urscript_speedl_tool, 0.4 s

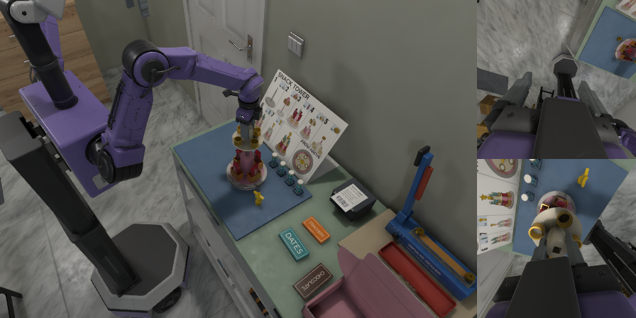R 29 792 807, 0 100 0, -43 0 -90, 37. L -371 513 1158, 0 100 0, 67 0 -74, 94. Base. Camera 1056, 0 76 65, 100 0 0

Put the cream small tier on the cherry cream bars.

speedl(in_tool([-0.001, 0.000, 0.065, 0.01, 0.02, 0.02]), a=5) # right
rq_move(183) # right
speedl(in_tool([0.000, 0.000, 0.000, 0.00, 0.00, 0.00]), a=5) # left
rq_move(0) # left
set_base([0.000, 0.000, 0.000])
